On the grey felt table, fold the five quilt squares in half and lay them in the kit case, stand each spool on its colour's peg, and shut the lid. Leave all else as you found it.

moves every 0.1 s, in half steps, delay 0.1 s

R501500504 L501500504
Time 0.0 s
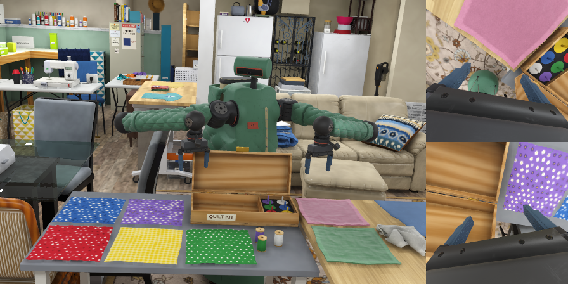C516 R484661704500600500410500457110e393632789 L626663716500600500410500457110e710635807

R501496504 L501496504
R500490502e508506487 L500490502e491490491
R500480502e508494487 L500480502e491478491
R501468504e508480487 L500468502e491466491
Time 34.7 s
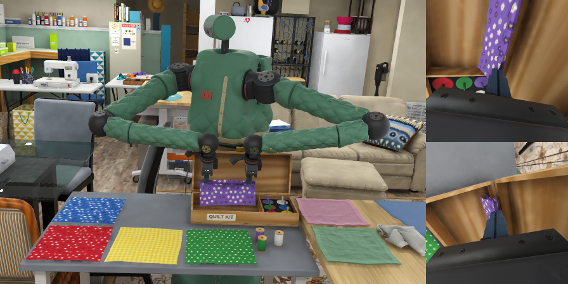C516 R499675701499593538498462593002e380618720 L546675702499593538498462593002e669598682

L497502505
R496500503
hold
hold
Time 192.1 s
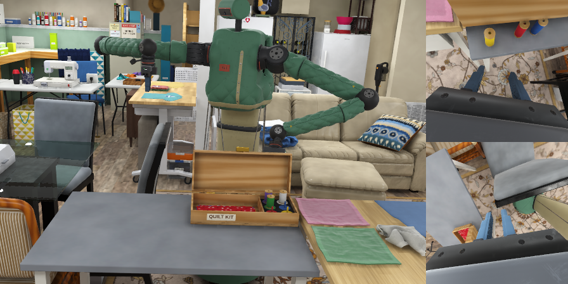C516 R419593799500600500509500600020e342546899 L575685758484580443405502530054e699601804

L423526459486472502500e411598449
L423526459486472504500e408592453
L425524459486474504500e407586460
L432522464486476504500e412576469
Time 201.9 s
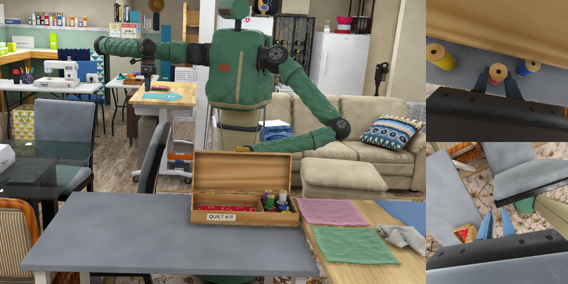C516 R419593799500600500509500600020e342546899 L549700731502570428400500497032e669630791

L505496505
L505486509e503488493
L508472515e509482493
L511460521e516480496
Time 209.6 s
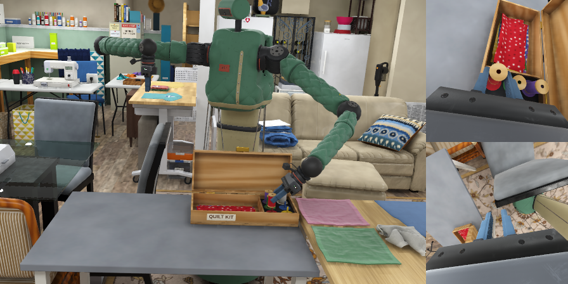C516 R419593799500600500509500600020e342546899 L568681673428569498498500600032e673605776

L506496501
L506496501
L502500502
L500506502
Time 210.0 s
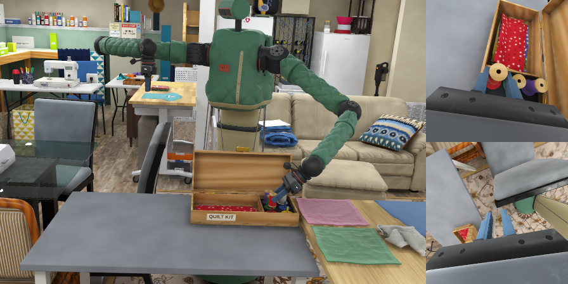C516 R419593799500600500509500600020e342546899 L569681673428569498498500600032e673604777

L500510502
L500512502
L500510502
L500510502
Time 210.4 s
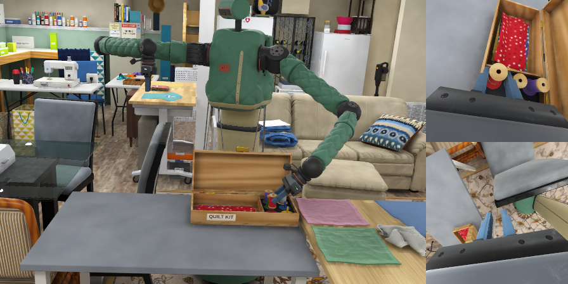C516 R419593799500600500509500600020e342546899 L569682673428569498498500600032e673605777

L500512502
L500512502
L500510502
L500510502
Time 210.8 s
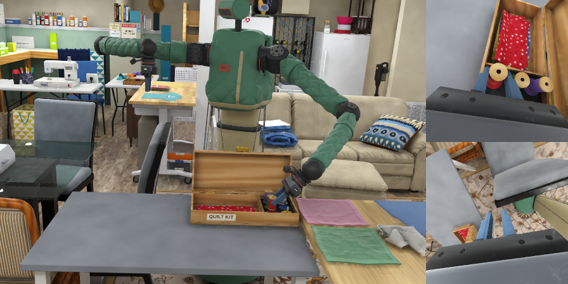C516 R419593799500600500509500600020e342546899 L569685673428569498498500600032e672607777

L500510502
L500510502
L500510502
L500512502
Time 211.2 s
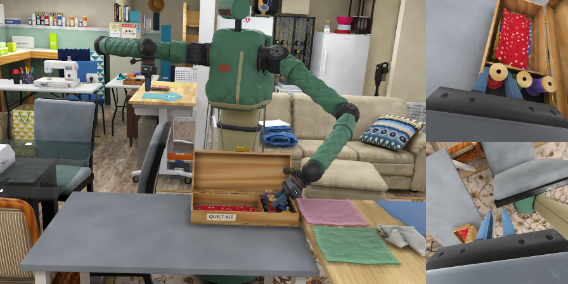C516 R419593799500600500509500600020e342546899 L569687673428569498498500600032e671608777

L500512502
L500512502
L500510502
hold
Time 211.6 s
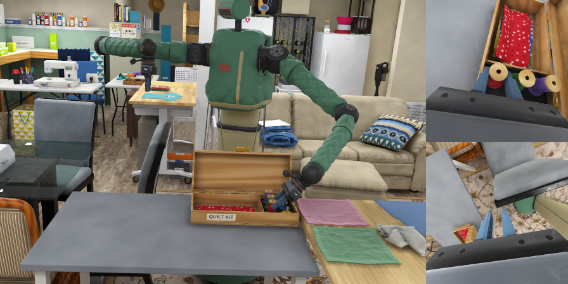C516 R419593799500600500509500600020e342546899 L569689673428569498498500600032e670609777

L500500502
hold
hold
hold
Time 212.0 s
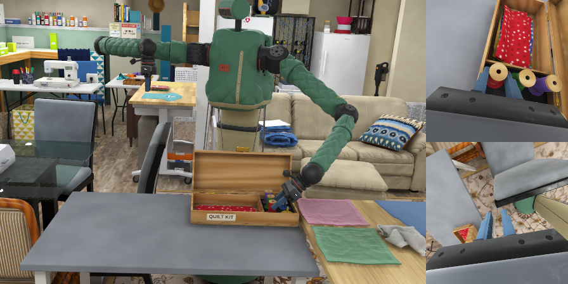C516 R419593799500600500509500600020e342546899 L569689673428569498498500600032e670609777

hold
hold
L501500504500500500510
hold
L500500502
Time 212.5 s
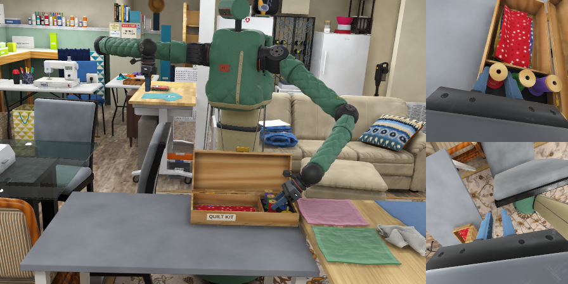C516 R419593799500600500509500600020e342546899 L569689673428569498498500600042e671609777

hold
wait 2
L502494502
L507486503
L514472502
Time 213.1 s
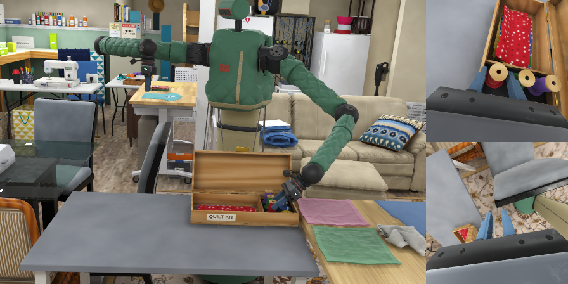C516 R419593799500600500509500600020e342546899 L569688673428569498498500600042e671608777

L521462503
L525458506
L528460512500500498509
L538468523499494496500
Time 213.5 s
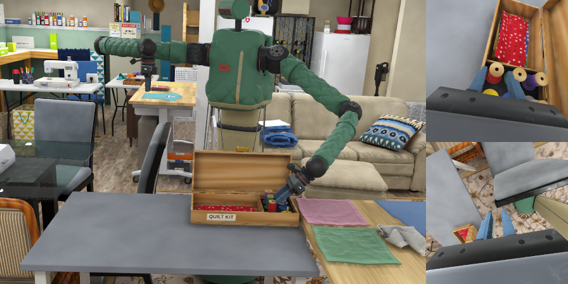C516 R419593799500600500509500600020e342546899 L574680674428570498498500600042e676604779

L548474533501488494500e543462520
L558484546502482490500
L565490557504478487500
L569496564504474485500
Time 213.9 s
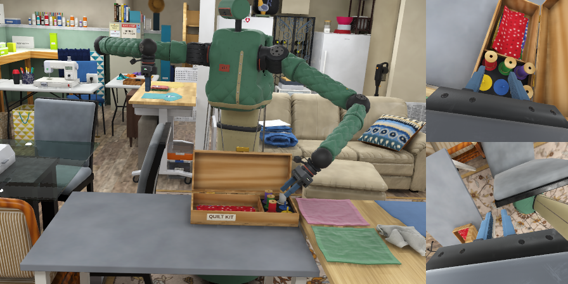C516 R419593799500600500509500600020e342546899 L585676683434575491486499599051e690594787

L571496566504474485500
L569498566504476487500
L571498566504476487500
L569498566504474485500
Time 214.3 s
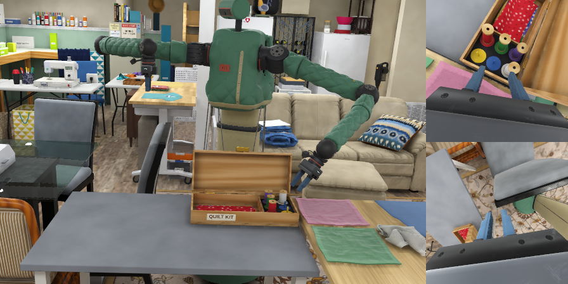C516 R420593799500600500509500600020e342546899 L600675696444581482468499595051e703584799

L567498567504474485500
L554498565504474489500
L542500564503472491500
L523502559499470496500
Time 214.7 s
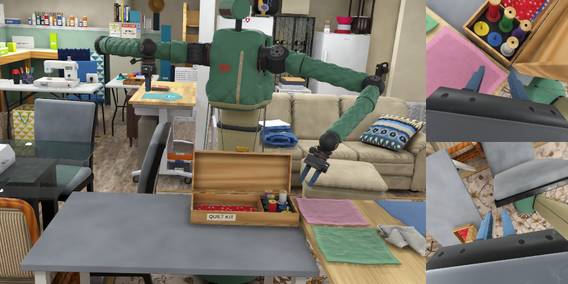C516 R420593799500600500509500600020e342546899 L612675709456586474450500586051e711574810

L508506555496466501500
L496506555496464503500
L490506556496462503500
L490506554494462503500
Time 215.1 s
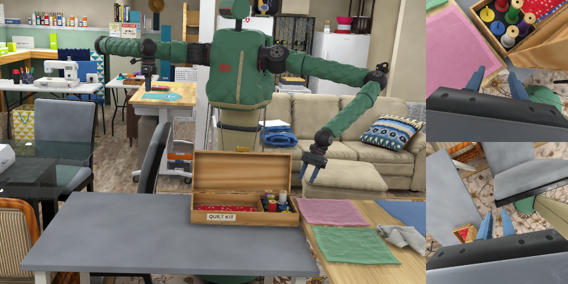C516 R420593799500600500509500600020e342546899 L613675720463585461430502571051e715570816

L488506556495462505500
L490506556495462505500
L490506554494464503500
L490506554494464503500
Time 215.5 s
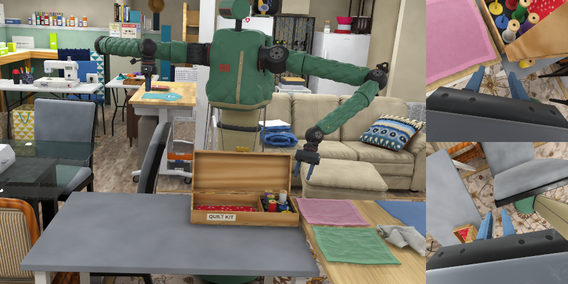C516 R420593799500600500509500600020e342546899 L611677731473582450413502550051e717569819

L490506554495462505500
L486508553495462505500
L477510546494464503500e489530481
L461510536494472503500
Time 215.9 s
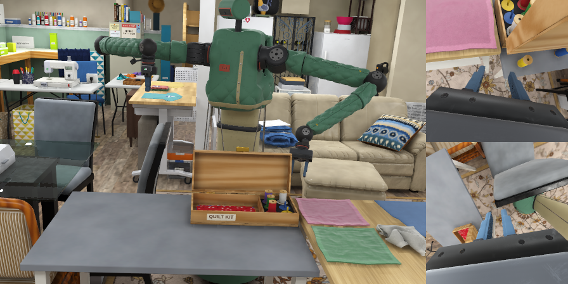C516 R420593799500600500509500600020e342546899 L608678742485579441403501526051e716573819

L445512525494480503500
L429518515494486501500
L416518507494490501500
L407520502494492501500
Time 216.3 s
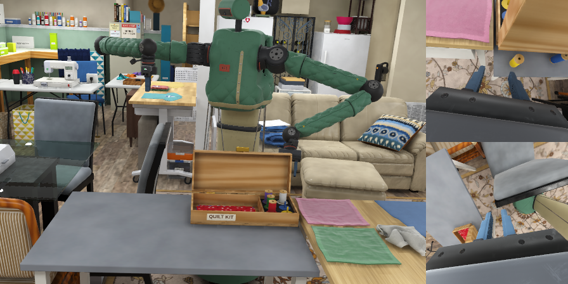C516 R419593799500600500509500600020e342546898 L594681745491577436401500514051e709588811

L409520500494492499500
L407520500494492499500e429592448
L409518500494492501500e426584451
L407518498494492501500
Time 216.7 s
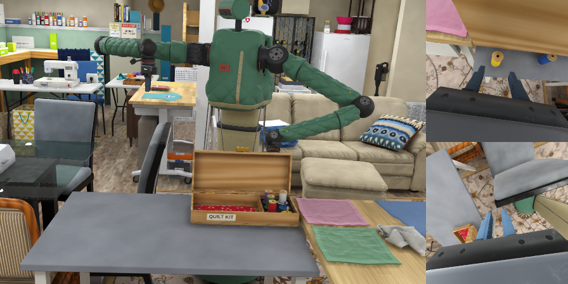C516 R419593799500600500509500600020e342546899 L575685744495574433400501509051e696606802

L409520500496492501500
L409520500494492501500
L411518499494492501500e411574463
L413520499494492501500e409568463
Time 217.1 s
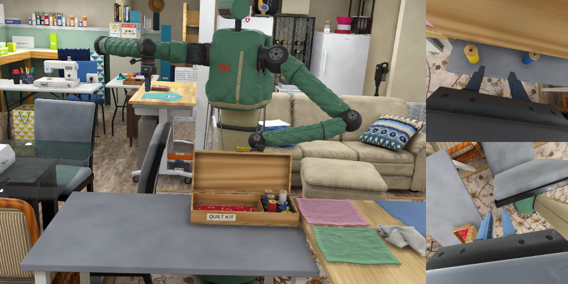C516 R419593799500600500509500600020e342546899 L555689744499572430400501503051e678624795

L420520494494492501500e414560469
L428522491496494501500e421552476
L441522487e432538480
L458524480498498500500e451524483
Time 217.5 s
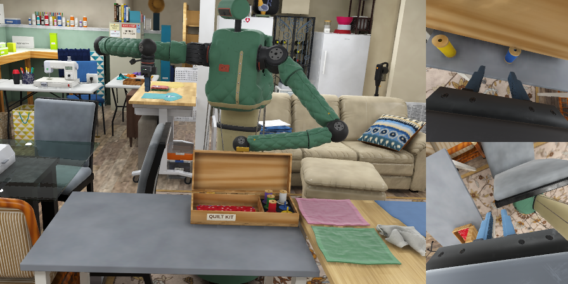C516 R419593799500600500509500600020e342546899 L540693742502570428400501498051e663635791

L470528474
L476528473
L480526475
L485518480
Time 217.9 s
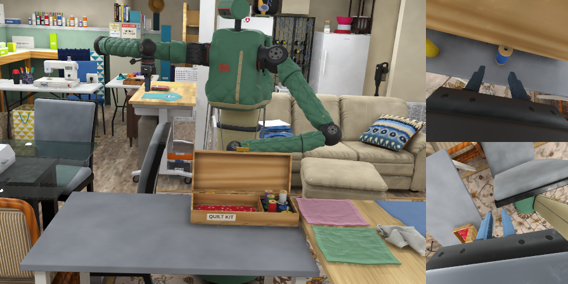C516 R419593799500600500509500600020e342546899 L533698736502569428400500498051e656638789

L492512487
L497506496
hold
hold
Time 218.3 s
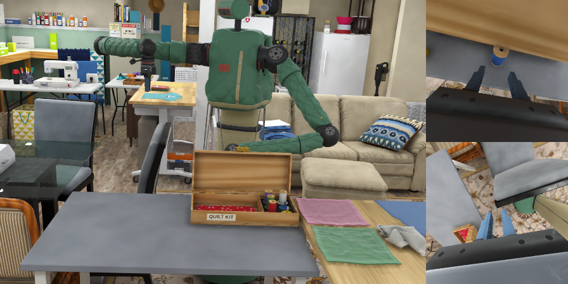C516 R419593799500600500509500600020e342546899 L532700734502569428400500498051e654639789

hold
hold
L504502499
hold
hold
L502502502
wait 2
L502502498
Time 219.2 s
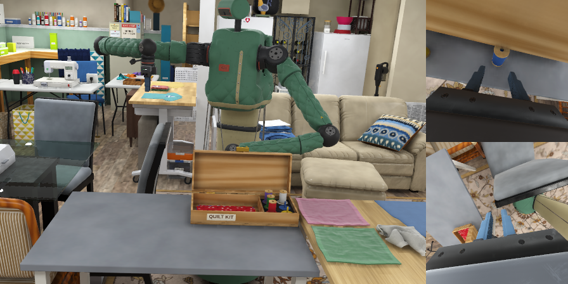C516 R419593799500600500509500600020e342546899 L532700734502569428400500498051e655639789

L501502494
L501502492
L503502491
L502502490
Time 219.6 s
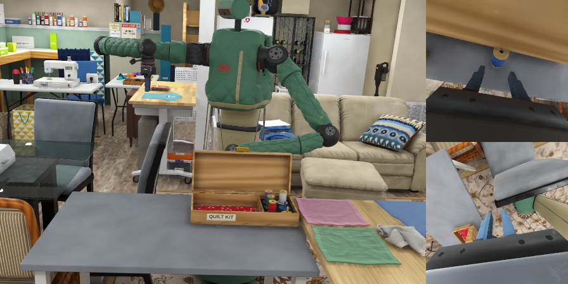C516 R419593799500600500509500600020e342546899 L532700733502569428400500498051e654639788

L502502490e494492487
L500502490
L502502490
L502504490502500502500
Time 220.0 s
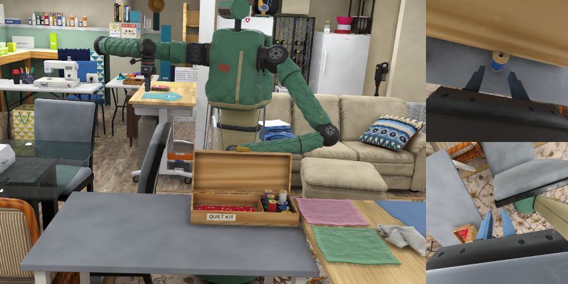C516 R419593799500600500509500600020e342546899 L532700730502569428400500498051e654638787

L502502490
L502502488
L502502490
L502502490
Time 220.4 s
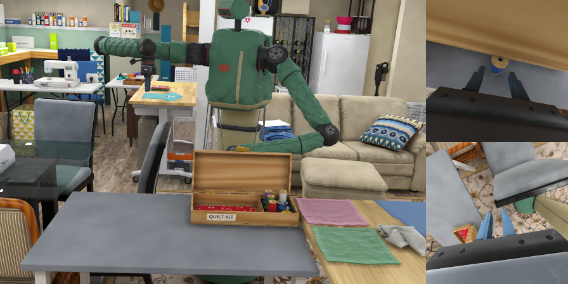C516 R419593799500600500509500600020e342546899 L532701727501570428400500498051e654638786

L502500490
L502500490
L502502490
L502502490
